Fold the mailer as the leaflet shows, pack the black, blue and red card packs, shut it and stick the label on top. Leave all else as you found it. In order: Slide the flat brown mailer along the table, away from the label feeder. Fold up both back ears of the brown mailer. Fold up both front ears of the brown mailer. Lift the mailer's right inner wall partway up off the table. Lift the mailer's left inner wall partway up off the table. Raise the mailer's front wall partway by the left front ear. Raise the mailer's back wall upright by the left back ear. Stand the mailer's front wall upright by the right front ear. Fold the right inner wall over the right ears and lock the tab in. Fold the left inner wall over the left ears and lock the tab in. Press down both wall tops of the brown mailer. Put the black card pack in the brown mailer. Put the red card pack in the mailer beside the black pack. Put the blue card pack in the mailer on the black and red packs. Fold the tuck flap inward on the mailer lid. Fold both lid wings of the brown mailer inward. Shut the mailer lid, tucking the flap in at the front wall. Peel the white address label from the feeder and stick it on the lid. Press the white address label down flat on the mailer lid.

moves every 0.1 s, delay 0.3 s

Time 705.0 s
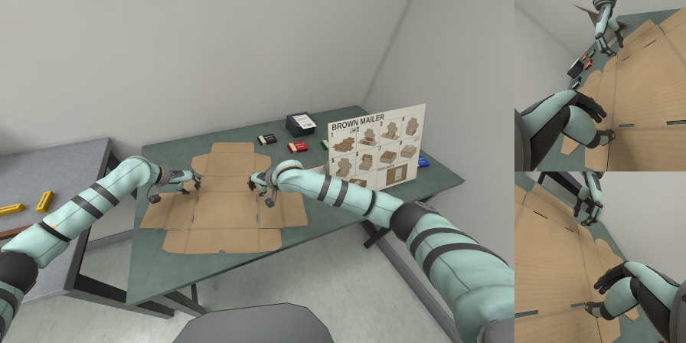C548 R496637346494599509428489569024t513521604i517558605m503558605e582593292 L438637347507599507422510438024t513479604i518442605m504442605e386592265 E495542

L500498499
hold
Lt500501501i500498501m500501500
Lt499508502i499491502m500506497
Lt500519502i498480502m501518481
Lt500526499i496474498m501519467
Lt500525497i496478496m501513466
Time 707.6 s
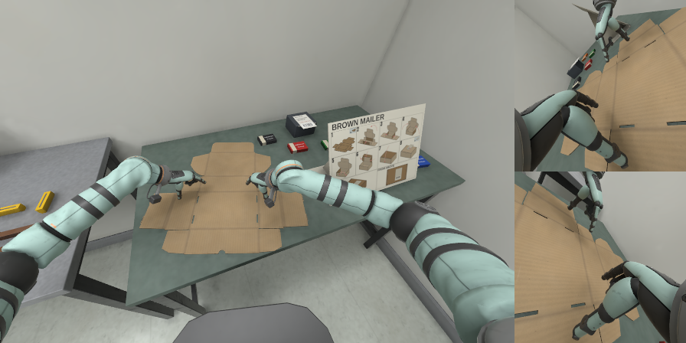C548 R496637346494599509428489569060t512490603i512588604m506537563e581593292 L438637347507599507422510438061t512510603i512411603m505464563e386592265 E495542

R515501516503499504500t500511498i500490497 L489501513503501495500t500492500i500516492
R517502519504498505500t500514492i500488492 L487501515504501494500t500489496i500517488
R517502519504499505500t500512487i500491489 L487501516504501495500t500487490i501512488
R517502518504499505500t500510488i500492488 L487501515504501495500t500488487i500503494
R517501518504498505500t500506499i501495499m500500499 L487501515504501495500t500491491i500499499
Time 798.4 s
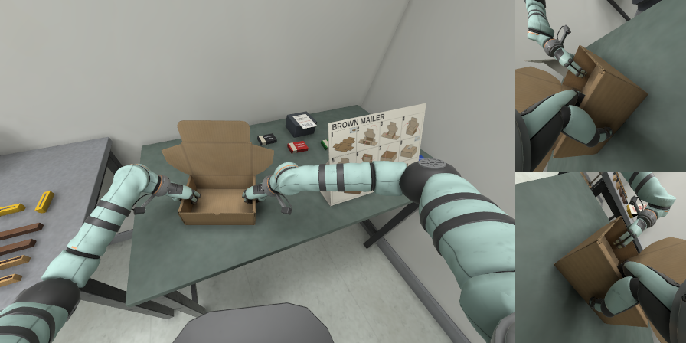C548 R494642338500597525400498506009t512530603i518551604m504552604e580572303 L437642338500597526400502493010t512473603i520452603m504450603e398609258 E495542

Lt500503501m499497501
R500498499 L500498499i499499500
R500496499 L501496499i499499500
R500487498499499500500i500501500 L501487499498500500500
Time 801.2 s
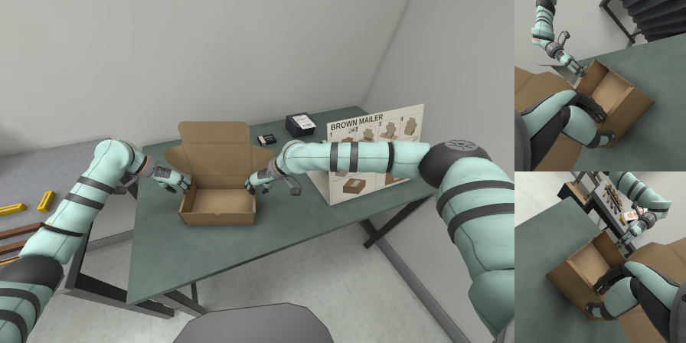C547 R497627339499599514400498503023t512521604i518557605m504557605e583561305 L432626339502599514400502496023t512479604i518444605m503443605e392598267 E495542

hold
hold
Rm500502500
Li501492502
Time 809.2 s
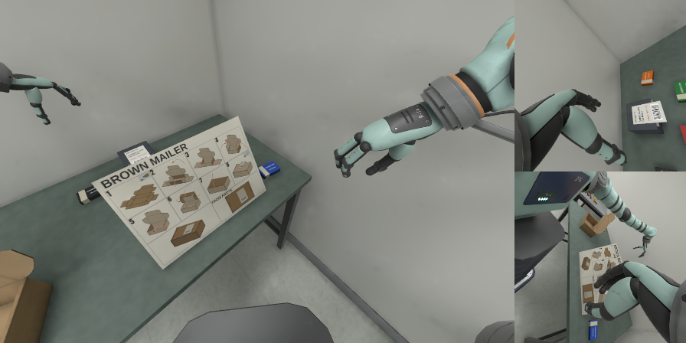C548 R538557299500599514400499503026t513520604i518559605m503559605e621524255 L358573366497600505484504401081t512508603i518413605m503413605e383550278 E495542

L485533491500481500500
L488534488500481499500
L490536486500482499500
L490535485500482499500
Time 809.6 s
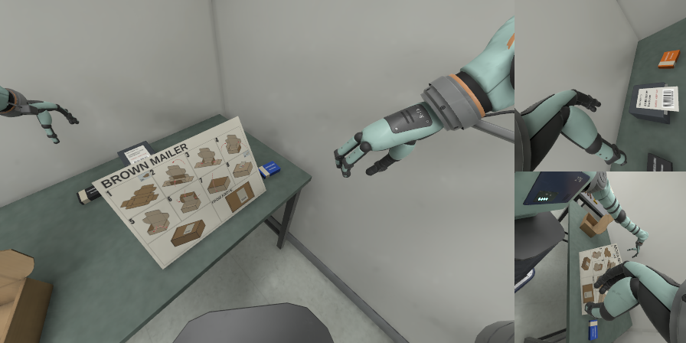C548 R538557299500599514400499503026t513520604i518559605m503559605e621524255 L349588365497600503513503401081t512508603i518413605m503413605e380558275 E495542

L490535484499481499500
L491535485499481499500
L491536485500482499500
L491540485499482499500
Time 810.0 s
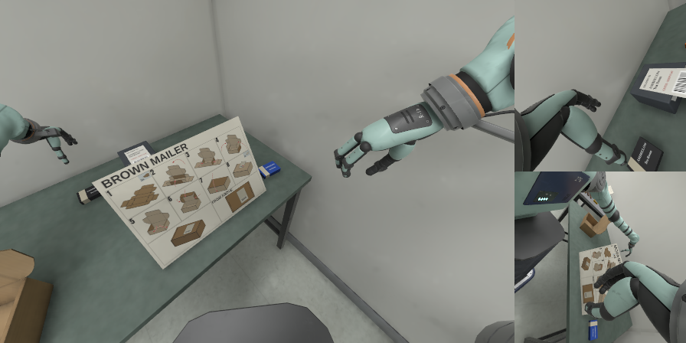C548 R538557299500599514400500503026t513520604i518559605m503559605e621524255 L344605359498600502541502409081t512508603i518413605m503413605e376567267 E495542

L491542487499483499500
L494539491500490500500
L499533496500496500500
L501519498
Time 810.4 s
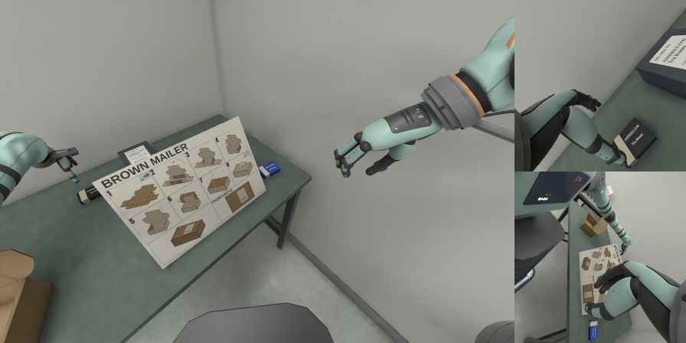C548 R538557299500599514400500503026t513520604i518559605m503559605e621524255 L339623353500600500565500424081t512508603i518413605m503413605e375575263 E495542

hold
hold
hold
hold
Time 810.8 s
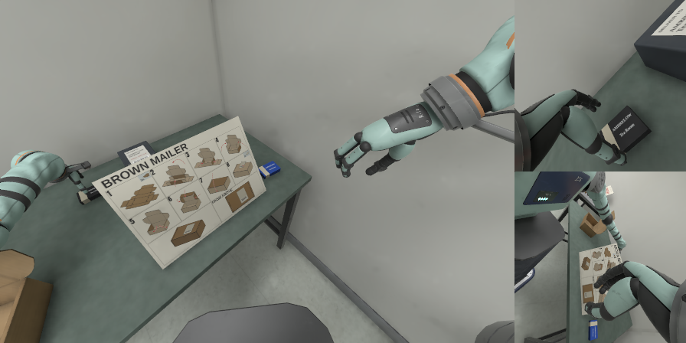C548 R538557299500599514400500503026t513520604i518559605m503559605e621524255 L338635351501600500570500429081t512508603i518413605m503413605e378580264 E495542

hold
hold
L500497500
hold
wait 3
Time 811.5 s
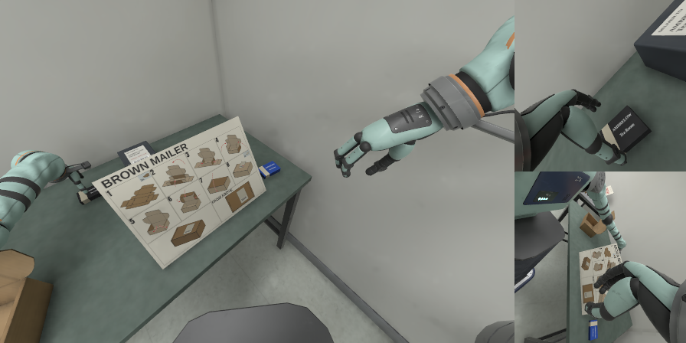C548 R538557299500599514400500503026t513520604i518559605m503559605e621524255 L338635351500600500570500429081t512508603i518413605m503413605e378580265 E495542

hold
Le504505502
L502503498500501500500t500491501i500506500m500505500
L503513496500503501500e505512499
L504519495500504501500i500506500m500505500e506513499
L502520496t500494500i500505500m500505500
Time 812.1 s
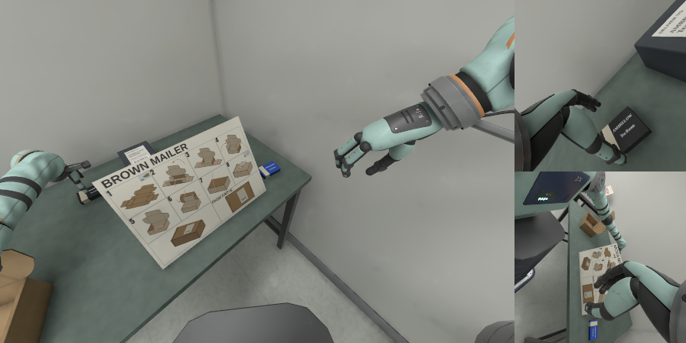C548 R538557299500599514400500503026t513520604i518559605m503559605e621524255 L338635351501600500570500429081t512508603i518413605m503413605e379581265 E495542

L501519498t500495500i500506500m500505500
L498516499t500494500i500506500m500505500
L496513499500500499500t500494500i500506500m500505500
Lt500495500i500501500m500505500
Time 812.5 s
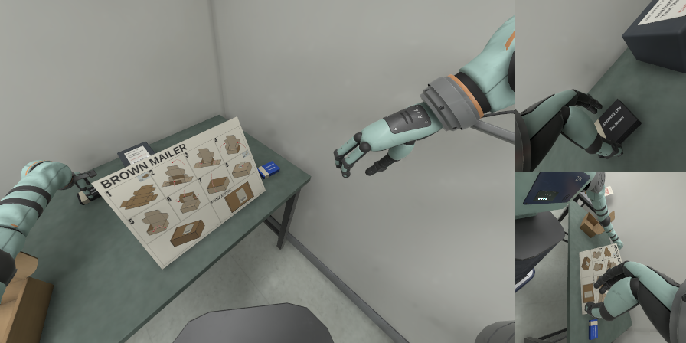C548 R537558299499599514400499503026t513520604i518559605m503559605e620524256 L338642351499600500567501426065t512498604i518421605m503420605e379585265 E495542

L496507498t500495500m500505500
Lt500501500m500505500
Lt500498500i500503500m500501500
Lt500492500i500507501m500502500
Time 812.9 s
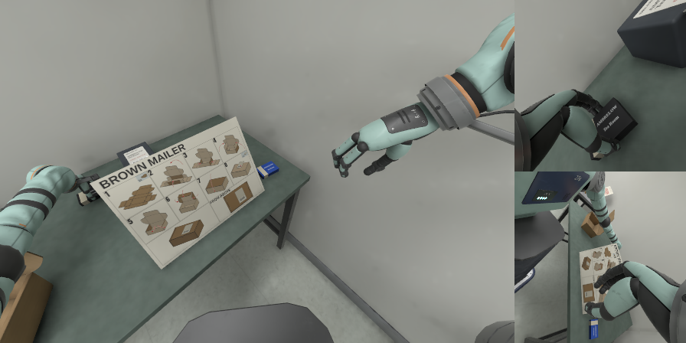C548 R537558299499599514400499503026t513520604i518559605m503559605e619524256 L338646351500600500567501426055t512493604i518425605m503425605e381586267 E495542

Lt501485499i500510500m500502500
Lt501485499m500504500
Li499510499
Lm500505499
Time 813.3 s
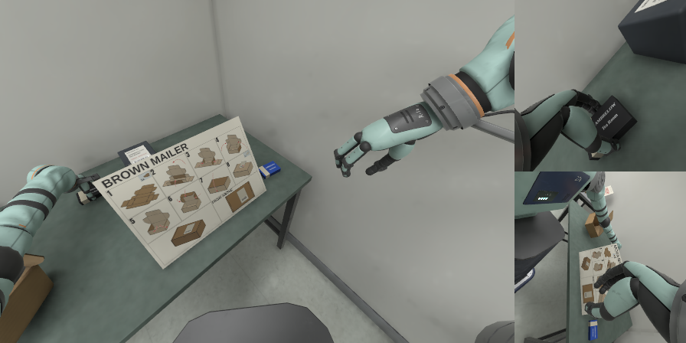C548 R538557299500599514400500503026t513520604i518559605m503559605e621524255 L339647350500600500567500426053t513492604i518427605m503427605e383586266 E495542

L499497499t501486498
L499493499i500509500
L500483498
L501468497
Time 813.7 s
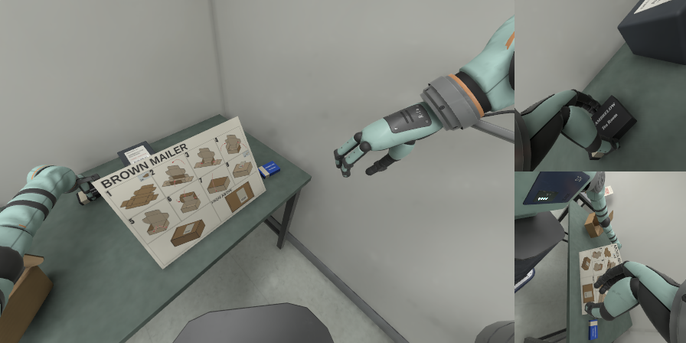C548 R538557299500599514400499503026t513520604i518559605m503559605e621524255 L339646350500600500567500426052t513492605i518428605m503427605e382586266 E495542

L505457495500501500500
L513455489500503500500
L521456483500505499500
L526458478500506499500
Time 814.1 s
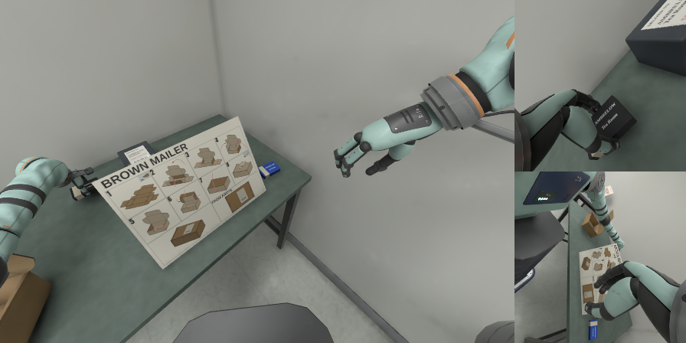C548 R538557299500599514400499503026t513520604i518559605m503559605e621524255 L339639350500600500567500426052t513491604i518427605m503427605e379585263 E495542

L529459476500506500500
L531460475499506500500
L530461475499506499500
L530461476499506499500e487477481
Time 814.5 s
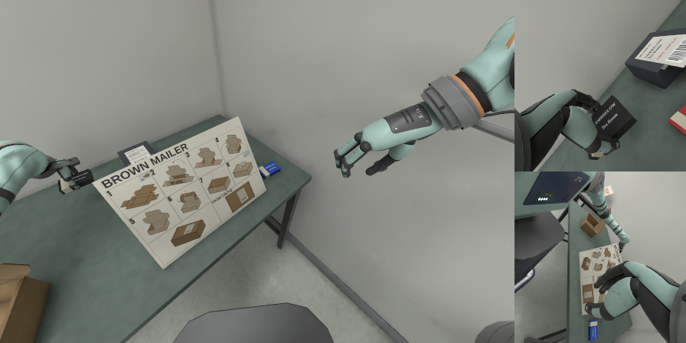C548 R538557299500599514400500503026t513520604i518559605m503559605e621524255 L349618342500600501561501421052t513491604i518427605m503427605e371582251 E495542

L529461474499507499500
L528462471499507499500
L524466465500506499500
L518472457500506499500e492471462
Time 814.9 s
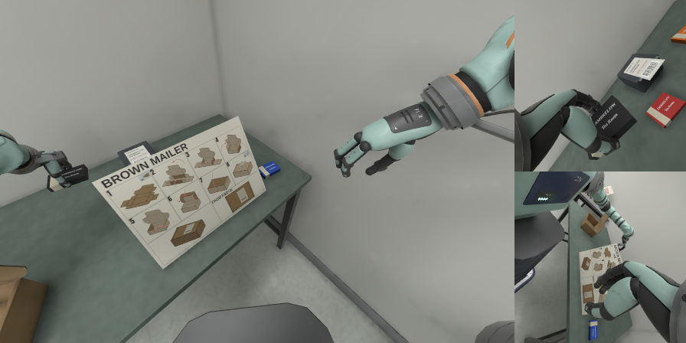C548 R538557299500599514400500503026t513520604i518559605m503559605e621524255 L362601332499600501554501416052t513491604i518427605m503427605e365573240 E495542

L513478452499507499500e496482459
L510484450499507499500e500501458
L507487448499507499500t500486499
L505487447499506499500
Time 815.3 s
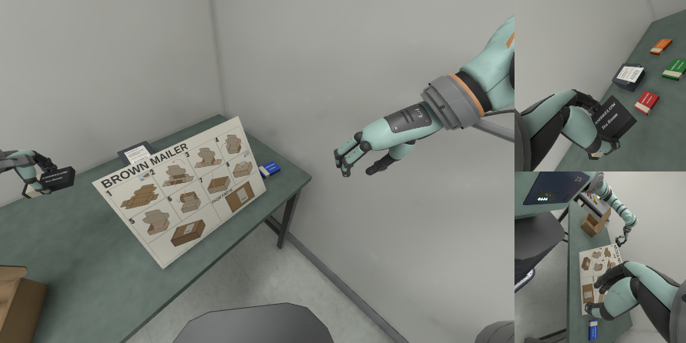C548 R538557299500599514400499503026t513520604i518559605m503559605e621524255 L371588315499600501545501411052t513491604i518427605m503427605e360561227 E495542

L503488447499505500500
L500490446499505500500
L496494446499504500500
L490499448
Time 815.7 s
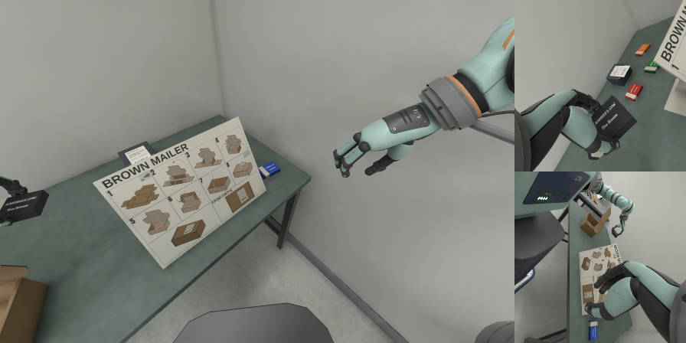C548 R538558299500599514400499503026t513520604i518559605m503559605e621524256 L374583293500600501536501407052t512491604i518427605m503427605e362566208 E495542

L483505450e526527463
L477510453e528527469
L472515458499498500500e529527475
L468521463499497500500e528528484
